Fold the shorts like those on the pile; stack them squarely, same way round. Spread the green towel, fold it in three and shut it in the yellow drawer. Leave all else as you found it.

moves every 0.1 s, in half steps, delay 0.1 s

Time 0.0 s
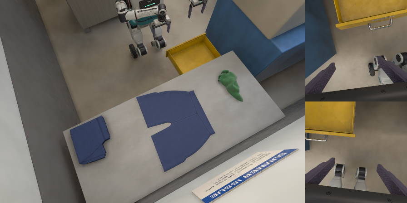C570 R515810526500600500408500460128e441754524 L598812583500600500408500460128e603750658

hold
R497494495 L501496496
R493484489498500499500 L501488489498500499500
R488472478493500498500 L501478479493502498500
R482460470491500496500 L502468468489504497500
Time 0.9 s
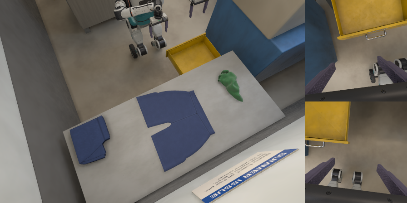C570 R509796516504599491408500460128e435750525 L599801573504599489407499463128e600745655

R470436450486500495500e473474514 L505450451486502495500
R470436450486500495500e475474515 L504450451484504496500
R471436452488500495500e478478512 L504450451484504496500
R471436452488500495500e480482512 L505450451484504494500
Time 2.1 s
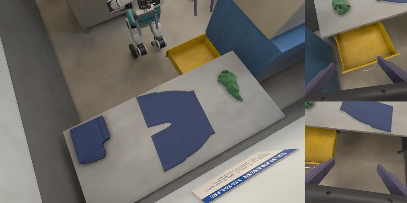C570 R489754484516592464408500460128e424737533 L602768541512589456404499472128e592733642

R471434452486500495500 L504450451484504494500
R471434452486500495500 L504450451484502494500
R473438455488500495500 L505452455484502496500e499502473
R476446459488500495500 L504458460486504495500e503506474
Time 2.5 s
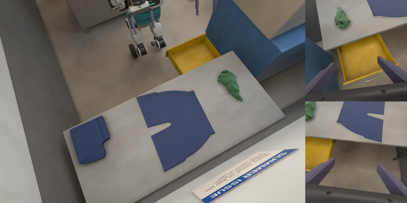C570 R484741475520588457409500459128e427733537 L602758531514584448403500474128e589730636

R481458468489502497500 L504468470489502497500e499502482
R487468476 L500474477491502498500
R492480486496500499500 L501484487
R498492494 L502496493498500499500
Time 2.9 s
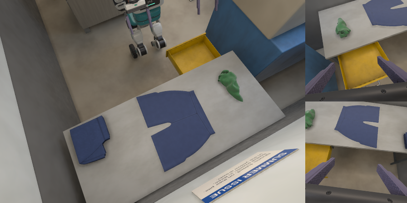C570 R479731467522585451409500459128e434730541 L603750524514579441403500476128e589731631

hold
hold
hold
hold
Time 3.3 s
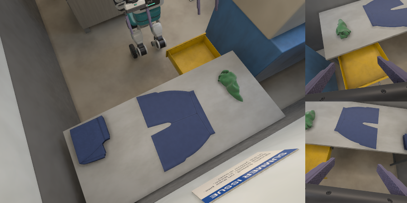C570 R479730467522584450409500459128e435730541 L603750524515579440403500476128e589731631

B500500499
B503500494
B508500485
B514500475
R497502497 B520499465
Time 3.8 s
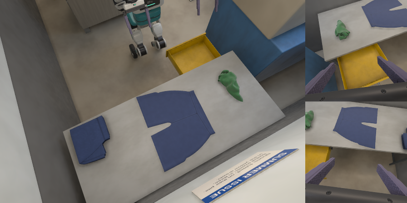C570 R476730466521584450408500461128e433730541 L602750520514579440402500478128e590731627

L498500499 B525499455
R498502499 L497500497 B529499447
B533498440
R498500501500502500500 B536498434
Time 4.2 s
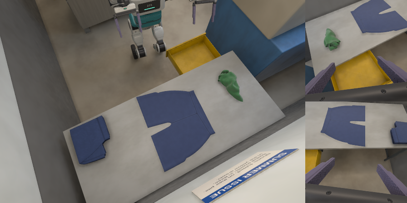C570 R461730458515584448404500471128e425730537 L592750499507579439401500489128e592731603

B539497429
L498500499 B541497425
B542497422
B543497420
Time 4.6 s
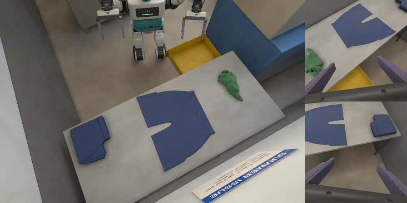C570 R427730449502584445400500496128e412730534 L563750457492579439401500512128e588731562

B543497421
B543497422
B541497425
B539497429
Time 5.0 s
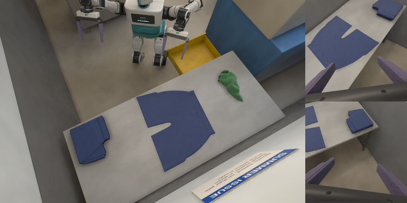C570 R391730448489584447402500520128e396730534 L525750423478579443407500536128e575731519

B536498434
B532498440
B528498447
L502498501 B524499456
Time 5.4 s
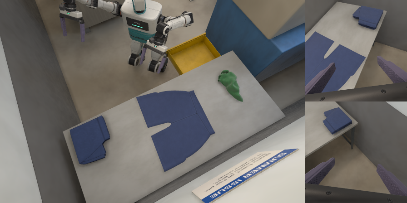C570 R364730453480584449407500537128e384730537 L491750404468579448415500552128e555731486

R502500499 B519500465
B514500475
L504500501 B508500485
R502500499500498500500 B503500494
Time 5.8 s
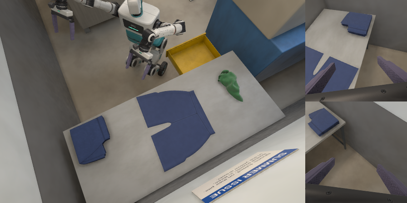C570 R345731459473584453413500549128e377730539 L465750394461579452422500563128e542731470

L504498501
R502498499
L500500500
hold
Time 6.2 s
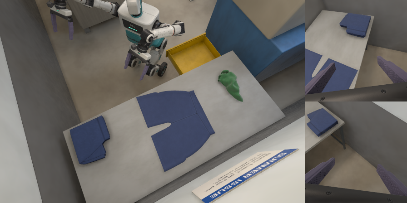C570 R344730460473584453413500549128e377730540 L463750394461579452423500564128e541731469

hold
hold
B501500503
B505500510
B511500520
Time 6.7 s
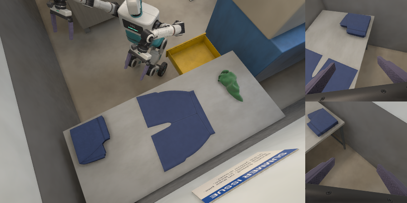C570 R344730459474584452413500549128e377730539 L464750393461579452423500563128e541731469

R501502496 L501502498 B516500530
B521501539
B525501548
R501500498 L502500499 B529502556
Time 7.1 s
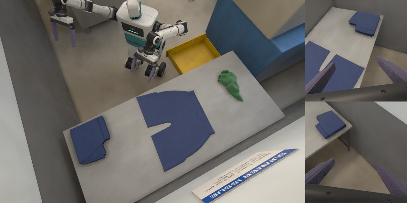C570 R350730443478584450409500541128e376730525 L475750388465579449418500557128e546731469

B532502562
B536502568
R502500499 L502502499 B538502573
R501500498 B540503577
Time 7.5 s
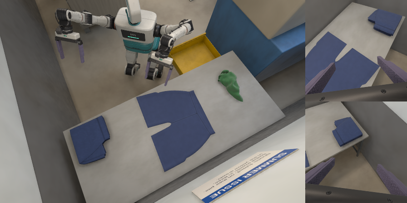C570 R371730405489584447402500521128e379730495 L505750378477579443408500538128e556731472

B541503579
B542503580
B541503579
B540503578
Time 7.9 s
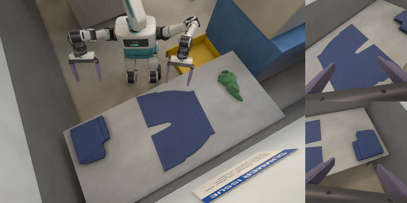C570 R400731372500584446400500500128e390730458 L536750374489579439402500518128e567731478

B539503575
B537503571
B534502566
B531502560
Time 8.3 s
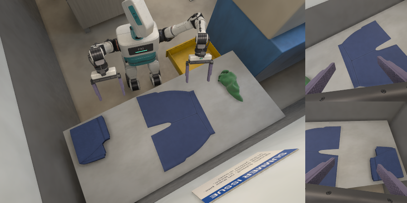C570 R442731342514584448403500475128e408730426 L574750379505579439400500492128e576731486

B528501552
R498500501 B523501544
L498498499 B518500536
B513500526
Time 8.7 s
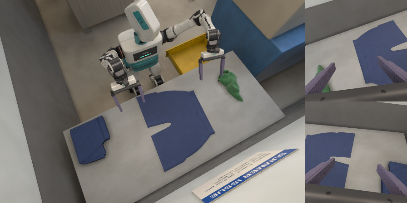C570 R470731330521584450408500460128e425730406 L595750386514579440403500477128e581731493

R498498501 B509500516
R496498499 L498500499
R496498501
hold
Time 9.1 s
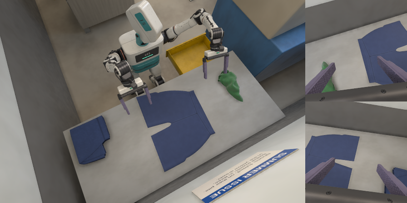C570 R478731327523584451410500457128e432730400 L600750388516579441404500473128e583731495

hold
hold
hold
L500500500
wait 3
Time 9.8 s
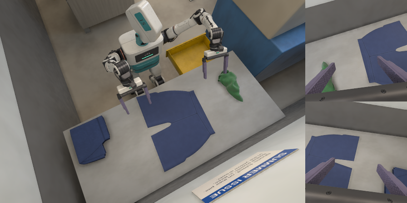C570 R477730327524584451410500457128e431730400 L600750388516579441404500473128e583731495

L503498505
L509496512499498502500
L515494519495496505500
L521492525493496506500
L527490532493496506500
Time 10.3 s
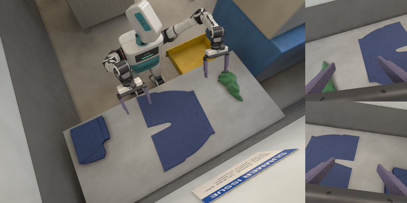C570 R477730327524584451410500457128e431730400 L602749390516578440404498472128e584732497

L533490539492494510500e512510538
L537490546491494513500e512514546
L537490552489494513500e518522551
L538494558488494516500e521530556
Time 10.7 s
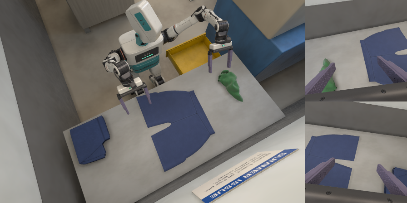C570 R477730327524584451410500457128e431730400 L608747397514576436405491469128e587734505

L539500560486494518500e522536558
L535504561485496521500e522544560
L531508562483496523500e522552558
L526514559482498526500e523562556
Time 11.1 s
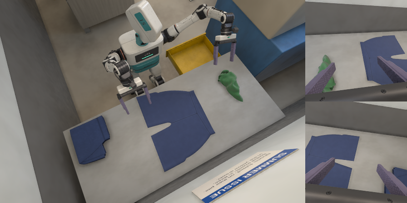C570 R477730327524584451410500457128e431730400 L617746411506569428410473467128e592743519

L521520554480502526500e524570551
L513524548481504528500e521576546
L507528542479508529500e520584536
L501532535477510529500e520594528
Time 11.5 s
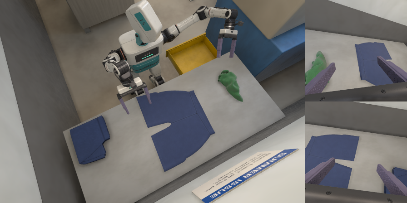C570 R477730327524584451410500457128e431730400 L621750423493557418417451473128e597758530

L499540527476514527500e519600516
L502548516477518523500
L509560504479520516500
L512574493484522509500e514582474
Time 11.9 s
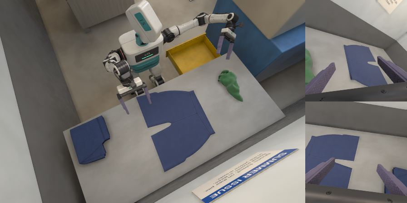C570 R477730327524584451410500457128e431730401 L622759429475538411427432492128e601781534

L514584482489522499500e511576458
L510590468491524490500e513558447
L504596462494526487500e510542445
L494590456493528483500e509534440
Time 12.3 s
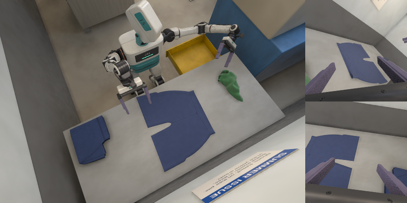C570 R477730327524584451410500457128e431730400 L624776426459528413428432512128e603797526

L482584449495530481500e507526434
L471578446494532479500e507516432
L460568444494534477500e504508431
L454558446493536475500e503498427
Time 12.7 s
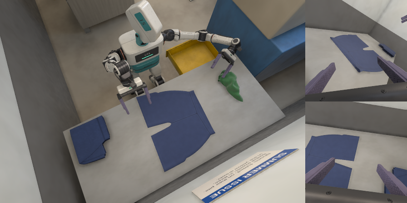C570 R477730327524584451410500457128e431730400 L621795415444531423424443533128e605803511

L451548449495536472500e502488429
L452538453494536471500e498480432
L454530459494536471500e496474433
L458522466494536471500e492468440
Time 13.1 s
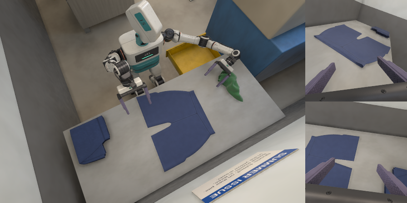C570 R477730327524584451410500457128e431730400 L610806404432540439427461556128e605801495

L464516473494534471500e493462444
L469508477495532472500e492458446
L474504482495530472500e491460451
L482498486497528472500e488458456
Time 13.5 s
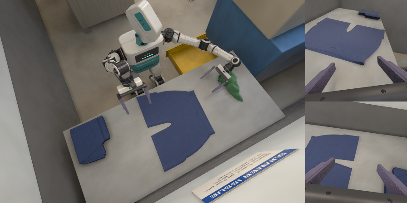C570 R477730327524584451410500457128e431730400 L602809397427553456438479576128e604793482

L487494491497526474500e485456460
L490490494498524476500e485460467
L495488497498520478500e486464473
L498486499497516482500e490466480
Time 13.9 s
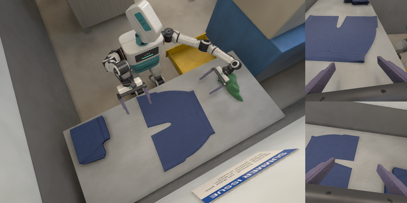C570 R477730327524584451410500457128e431730400 L599809395431565468451490587128e601784473

L500488500498514484500e491470482
L502488499498512486500e490474484
L502490499499510488500e491478488
L501492502500508492500
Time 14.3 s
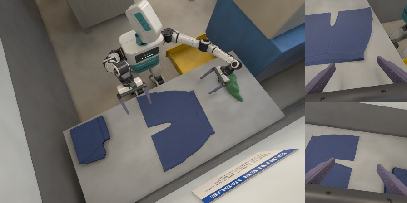C570 R477730327524584451410500457128e431730400 L599805395437574476462498593128e598777469

L501494502501504496500
hold
hold
hold
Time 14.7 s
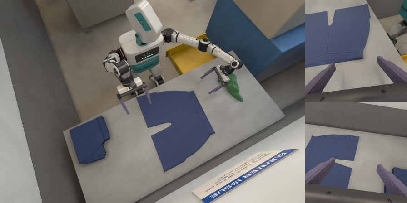C570 R477730327524584451410500457128e431730400 L599804395439576478466500594128e597775468

R499508502500496500500
R494516510500490500493
R490526515499484498500
R489536520499480498487
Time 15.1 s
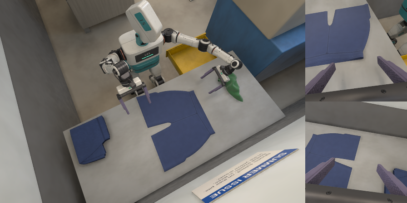C570 R477733329526584452412500452128e426731398 L599804395439576478465500594128e597775468

R486544525499476498500
R483550529501472496481
R482552532501470496500
R484552531501470498493
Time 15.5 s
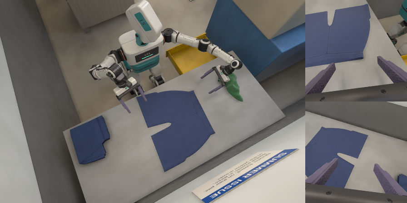C570 R473743334536582457422501437109e407740392 L599804395439576478465500594128e597775468

R484550531499470498500e436540494
R483550529499468498494
R482552532501470498500
R484552531501470498494
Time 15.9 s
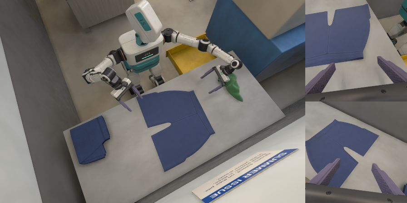C570 R469754341547581465439501421096e392750390 L599804395439576478465500594128e597775468

R482550532499470498500
R482550532499470498493
R482552532501470498500
R482550532501470498494
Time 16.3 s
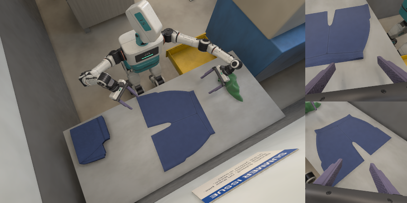C570 R466765348555580476458502409083e381760390 L599804395439576478465500594128e597775468

R479550530499470498500
R479550530499472498494
R480552532499472498500
R482552532499470498493
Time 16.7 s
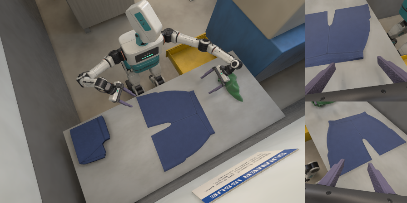C570 R461776355560579488479502402071e373770393 L599804395439576478465500594128e597775468

R482550532499470498500
R480550532500470500494
R478550533499470498500
R480552532501470498494
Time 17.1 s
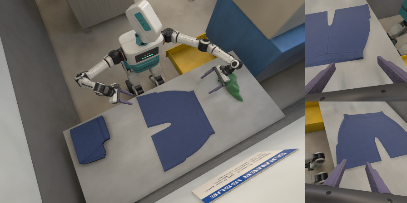C570 R457787362562578502502501400058e366776397 L599804395439576478465500594128e597775468

R479552530499472498500
R479550530499472498495
R479544529499474498500
R482540526500478500500
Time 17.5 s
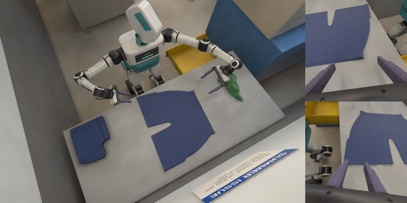C570 R452798369562577515523500403047e361781402 L599804395439576478465500594128e597775468

R487530520500482500500
R491520513500488500500
R495510505500494500500
R499502502500498500497
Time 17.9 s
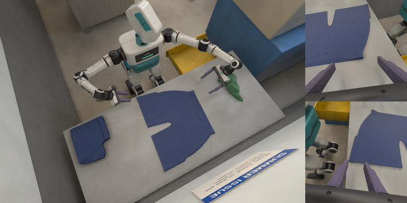C570 R450804372561577522534500406047e359783405 L599804395439576478465500594128e597775468

R500500500500500500497
R500500500500500500497
hold
hold
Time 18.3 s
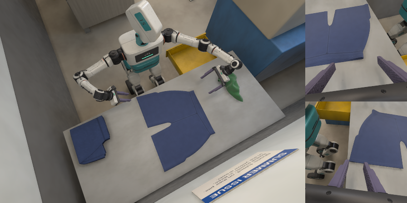C570 R449804372561576522535500406044e359783405 L599804395439576478465500594128e597775468

hold
R507506502 L494506500499500498493
R514514505 L487514497499500498477
R520522507 L478522494
R527528509 L469528492501500502462
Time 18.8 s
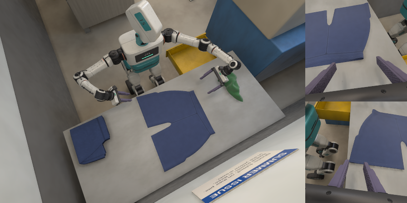C570 R451806373561576522535500406044e359783405 L597806395440577478465500594112e598776470

R534536512e505498497 L462536491
R539540512 L460540490500500500479
R539540512 L456542491
R539542514 L456542491498500501480
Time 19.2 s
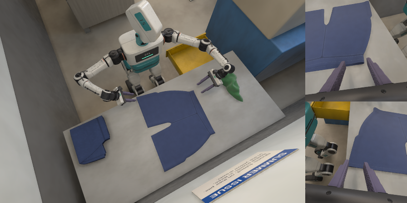C570 R458813375560577522535500406044e360784403 L590813393440577478465500594064e601782473

R539542514500502500500 L458542489e506518515
R537542513 L460542490500500500500
R525544510 L471542491
R516542506 L484542494
